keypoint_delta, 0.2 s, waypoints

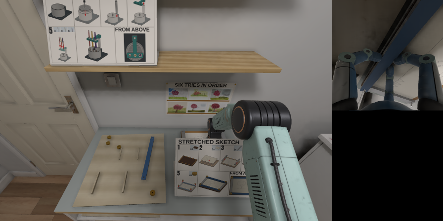R 258 747 490, 3 100 -4, -1 4 100, 25, tips 0 -22 132, 13 14 131, -13 14 131. Base. Camera 771, 0 63 78, 100 0 0

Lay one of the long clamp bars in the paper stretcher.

R500501485500499508500499477t500504498i499492498m501493497 B500501500
